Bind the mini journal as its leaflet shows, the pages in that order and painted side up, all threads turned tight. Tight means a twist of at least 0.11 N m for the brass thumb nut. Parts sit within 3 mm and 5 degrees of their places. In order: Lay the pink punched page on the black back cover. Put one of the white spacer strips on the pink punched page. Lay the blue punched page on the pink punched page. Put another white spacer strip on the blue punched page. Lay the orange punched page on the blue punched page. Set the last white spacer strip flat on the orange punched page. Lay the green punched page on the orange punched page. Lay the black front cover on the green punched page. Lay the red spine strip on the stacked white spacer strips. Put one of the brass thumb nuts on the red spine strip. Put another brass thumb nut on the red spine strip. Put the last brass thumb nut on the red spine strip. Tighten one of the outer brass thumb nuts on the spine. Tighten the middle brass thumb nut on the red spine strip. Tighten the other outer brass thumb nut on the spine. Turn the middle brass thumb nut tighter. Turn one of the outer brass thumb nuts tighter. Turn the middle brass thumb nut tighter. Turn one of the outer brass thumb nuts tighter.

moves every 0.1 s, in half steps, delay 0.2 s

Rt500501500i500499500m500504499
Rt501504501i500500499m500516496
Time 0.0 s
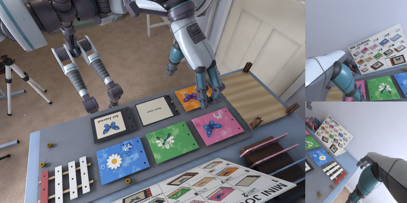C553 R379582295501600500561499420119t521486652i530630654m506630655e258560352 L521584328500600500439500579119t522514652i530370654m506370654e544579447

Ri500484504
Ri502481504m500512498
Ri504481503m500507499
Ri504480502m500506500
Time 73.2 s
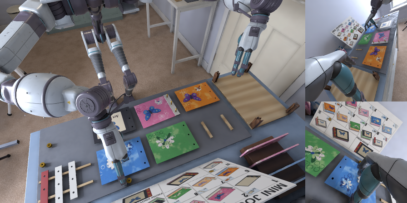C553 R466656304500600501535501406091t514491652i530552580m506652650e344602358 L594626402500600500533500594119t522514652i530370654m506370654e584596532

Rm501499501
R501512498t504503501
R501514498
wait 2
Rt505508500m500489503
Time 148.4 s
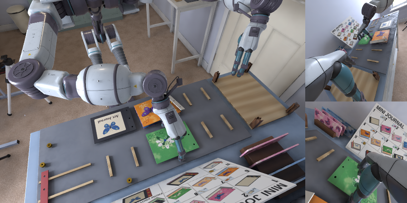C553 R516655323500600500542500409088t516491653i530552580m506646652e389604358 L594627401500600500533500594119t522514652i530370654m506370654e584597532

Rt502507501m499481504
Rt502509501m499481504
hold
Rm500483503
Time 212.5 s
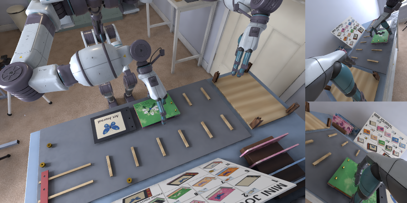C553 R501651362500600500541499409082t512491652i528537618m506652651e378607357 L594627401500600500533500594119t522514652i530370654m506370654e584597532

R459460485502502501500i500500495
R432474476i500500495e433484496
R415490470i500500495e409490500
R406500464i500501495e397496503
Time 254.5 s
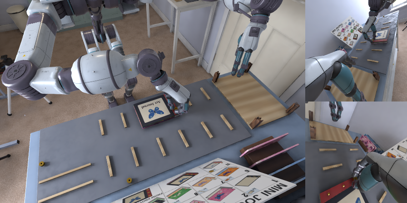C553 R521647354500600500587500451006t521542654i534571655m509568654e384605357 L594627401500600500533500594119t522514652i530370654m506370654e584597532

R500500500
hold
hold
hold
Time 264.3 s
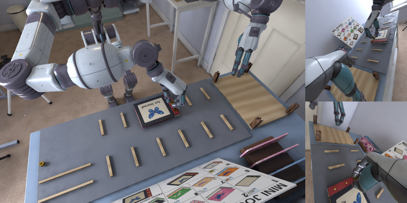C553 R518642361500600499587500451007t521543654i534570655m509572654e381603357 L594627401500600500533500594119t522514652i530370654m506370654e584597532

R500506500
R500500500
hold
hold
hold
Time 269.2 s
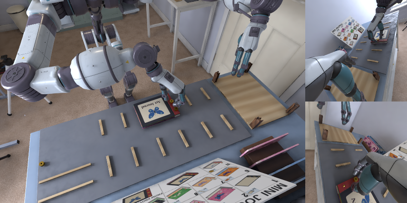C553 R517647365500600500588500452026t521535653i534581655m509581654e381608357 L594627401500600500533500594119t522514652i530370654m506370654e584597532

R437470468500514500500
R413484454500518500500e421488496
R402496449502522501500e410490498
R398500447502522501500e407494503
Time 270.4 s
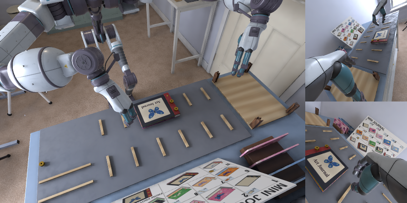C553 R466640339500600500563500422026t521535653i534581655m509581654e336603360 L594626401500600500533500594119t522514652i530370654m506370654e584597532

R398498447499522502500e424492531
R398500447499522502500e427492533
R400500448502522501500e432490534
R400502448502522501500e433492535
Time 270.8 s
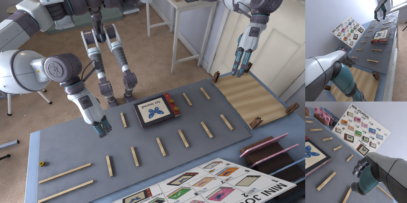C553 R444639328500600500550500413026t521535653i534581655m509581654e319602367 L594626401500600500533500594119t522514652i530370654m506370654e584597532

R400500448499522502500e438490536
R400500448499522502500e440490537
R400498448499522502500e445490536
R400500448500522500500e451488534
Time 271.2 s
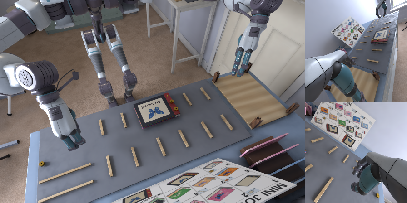C553 R423640317500600500535500406026t521535653i534581655m509581654e305600374 L594627401500600500533500594119t522514652i530370654m506370654e584597532

R400500448500522500500
R400504448499522502500
R407512452499520502500
R436532467499514502500
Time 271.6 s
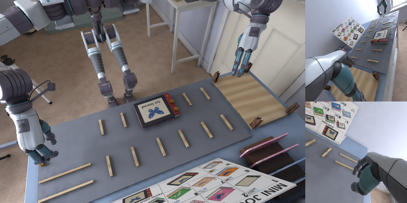C553 R402640306501600501520500402026t521535653i534581655m509581654e294597382 L594627401500600500533500594119t522514652i530370654m506370654e584597532

R466552482500508500500
R489552495
R497538498
R500518500499500502500
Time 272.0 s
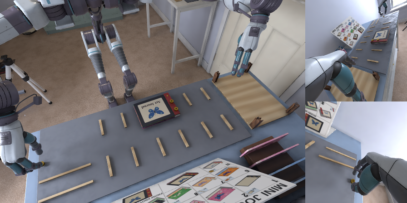C553 R390647300500600501511501401026t521535653i534581655m509581654e288599387 L594627401500600500533500594119t522514652i530370654m506370654e584597532

hold
hold
hold
hold
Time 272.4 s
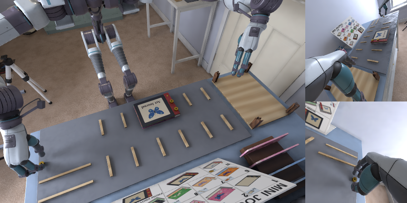C553 R390651300500600500511500401026t521535653i534581655m509581654e288600387 L594627401500600500533500594119t522514652i530370654m506370654e584597532

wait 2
R498506496e501492498
R497512493e500496500
R497514493
R499514497
R500514500
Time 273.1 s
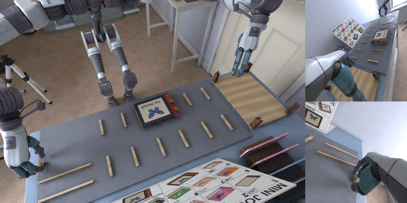C553 R389652299500600500511500401026t521535653i534581655m509581654e288599387 L594627401500600500533500594119t522514652i530370654m506370654e584597532

R500512500
hold
Rt501501500
R500506500
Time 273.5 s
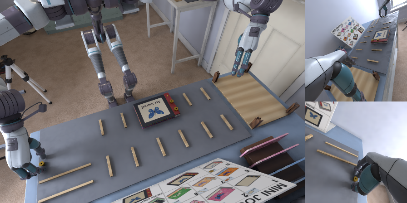C553 R389654299500600500511500401026t521535653i534581654m509581654e288600387 L594627401500600500533500594119t522514652i530370654m506370654e584596532

hold
Rt501502500i500499500m500499500
Rt501505500i500495500m500496500
R500504500
Rt500506500i500495500m500496500
Rt500507499i500495500m500496500
Rt500508499i500495500m500496500
Rt501508499i500495500m500495500
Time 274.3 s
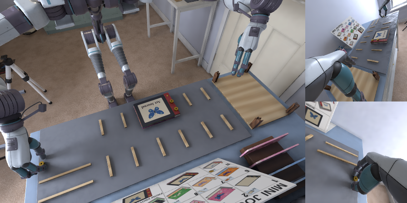C553 R389654299500600501511501401020t521536654i534576655m509577654e288600387 L594627402500600500533500594119t522514652i530370654m506370654e584596532

Ri500495500m500495500
Rt501506500i500495500m500495500
Rt500502500i500494500m501500500
Rt500504499i499498499m500499499
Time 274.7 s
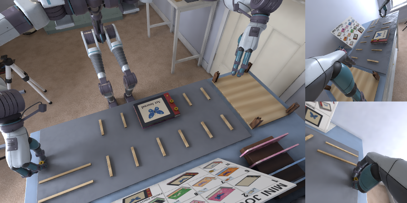C553 R389654299500600501511501401010t521541654i534571655m509572655e288600387 L594627402500600500533500594119t522514652i530370654m506370654e584596532

Rt501508497i499498498m500498498
Rt501510497i499498498m499496498
Ri499497499m500496499
Ri499496499
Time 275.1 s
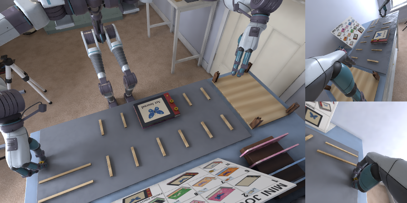C553 R389654299500600500511500401008t521541654i534569655m509571654e288600387 L594627401500600500533500594119t522514652i530370654m506370654e584596532

hold
hold
hold
hold
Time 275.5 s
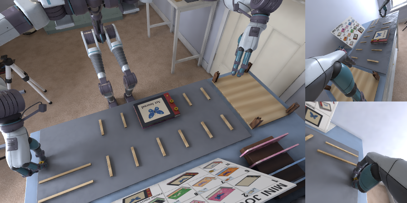C553 R389654299500600500511500401007t521542654i534569655m509570654e288600387 L594627402500600500533500594119t522514652i530370654m506370654e584596532

hold
R500490500
R500472500
R503446499
R511432505500498500500
R538440523500492500500
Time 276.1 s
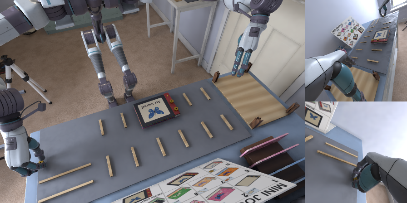C553 R389652299500600500511500401007t521543653i534569655m509571655e288600387 L594627401500600500533500594119t522514652i530370654m506370654e584596532

R569462541500484500500
R588484551500480500500e533500472
R594496553500480500500e537502469
R594500553500480500500e544502467
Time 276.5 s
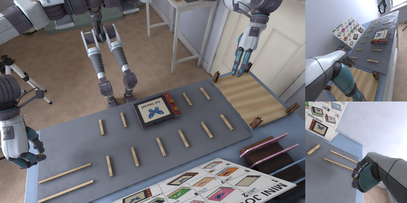C553 R397640303500600500516500401006t521543653i534569655m509571655e291598384 L594626401500600500533500594119t522514652i530370654m506370654e584596532

R595500556502478501500
R595500556503478499500
R595500556501478498500
R593500555500480500500e557506466
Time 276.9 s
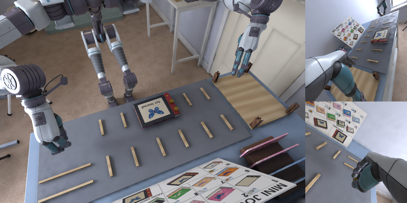C553 R417640315499600500531500405006t521543653i534569655m509571655e299599377 L594627401500600500533500594119t522514652i530370654m506370654e584597532

R593500555500480500500e558506467
R595498556501478498500e563508467
R595500556501478498500e564508468
R593500555500480500500e569508469
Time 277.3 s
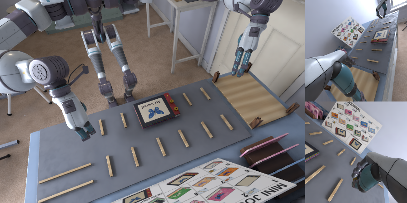C553 R437640326499600500545500411006t521543653i534569655m509571655e311601370 L594627401500600500533500594119t522514652i530370654m506370654e584597532

R593500555500480500500e575508470
R593502555501480498500e575508473
R594502553501478498500e579508475
R596500554501478498500e582506478
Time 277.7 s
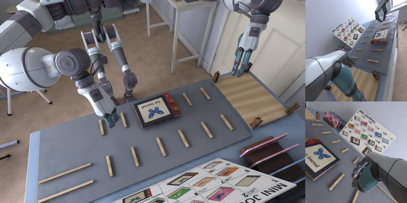C553 R456640338499600500558500419006t521543653i534569655m509571655e326603364 L594626401500600500533500594119t522514652i530370654m506370654e584597532

R595498556501480498500e583506480
R593498555498480499500e583506483
R593500555498478499500e588506487
R595500556501478498500e589504489
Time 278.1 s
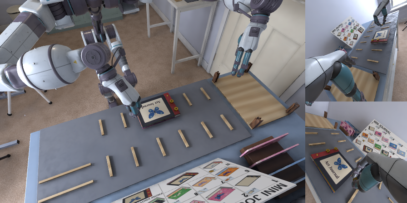C553 R476640350500600501570501428006t521543653i534569655m509571655e344604359 L594627401500600500533500594119t522514652i530370654m506370654e584596532

R593500555501480498500e587502493
R593500555498480499500e589502497
R592500554498480499500e587504500
R581504549501482498500e577504503
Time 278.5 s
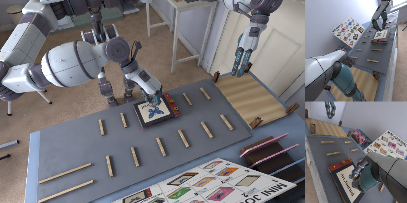C553 R496640361499600500580501440006t521543653i534569655m509571655e363604356 L594627401500600500533500594119t522514652i530370654m506370654e584597532

R566510539501486498500
R539518521499490497500
R515524510
R500518500
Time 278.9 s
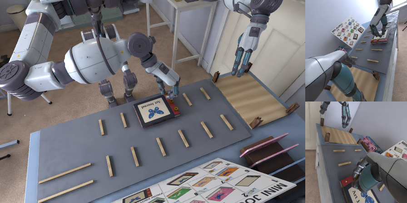C553 R513641371499600500587501451006t521543653i534569655m509571655e379605357 L594627401500600500533500594119t522514652i530370654m506370654e584597532

hold
hold
hold
hold
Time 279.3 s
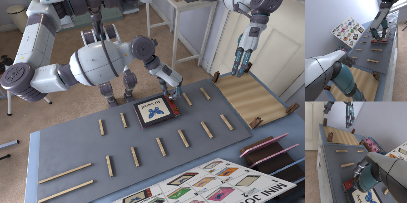C553 R515644372500600500588500453006t521543653i534569655m509571655e381608357 L594627401500600500533500594119t522514652i530370654m506370654e584597532

hold
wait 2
Ri500497499m499496498
hold
hold
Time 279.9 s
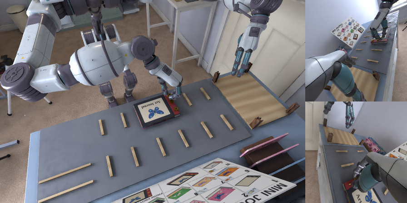C553 R515644372500600500588499453006t521543653i534569655m509571655e381608357 L594627401500600500533500594119t522514652i530370654m506370654e584597532

R499500502
R497500505
R494502508
R495502511
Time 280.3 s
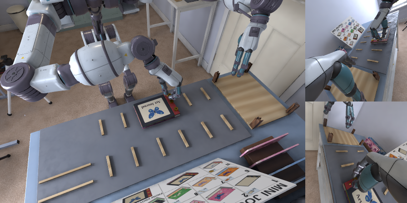C553 R515644373500600500588499453006t521543653i534569655m508570654e380608357 L594627401500600500533500594119t522514652i530370654m506370654e584597532

R495502511
R496502509
R494502508
R496502507
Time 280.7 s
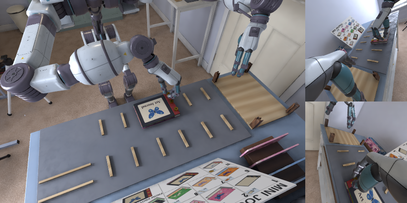C553 R514644375501600500588499453006t521543653i534569655m508570654e380608357 L594627401500600500533500594119t522514652i530370654m506370654e584597532

R497504505
R498506503
R499508502
R502506501
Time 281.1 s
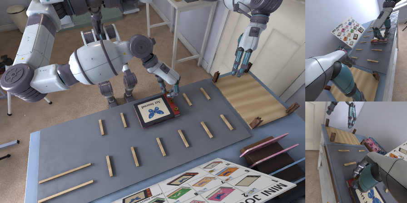C553 R513645376501600500588499452006t521543653i534569655m508570654e379609357 L594627401500600500533500594119t522514652i530370654m506370654e584597532

R502506501
R500506500
R500508500
R500508500
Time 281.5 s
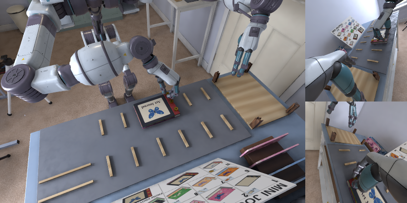C553 R514646376500600500588499453006t521543653i534569655m508570654e379609357 L594627401500600500533500594119t522514652i530370654m506370654e584597532

hold
R500500500
hold
hold
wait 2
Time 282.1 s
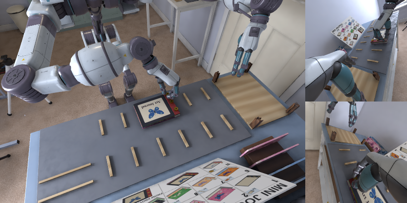C553 R513647376500600500588499453006t521543653i534569655m508570654e379610358 L594627401500600500533500594119t522514652i530370654m506370654e584597532

hold
Lt502499500i500499500
Lt529481503i501488495m500494499
Lt564446493i503477488m500479496
Lt572411470i506460474m500459487
Lt538392446i507463471m500452476
Lt489407446i505472475m501469481
Li502490489m501484486
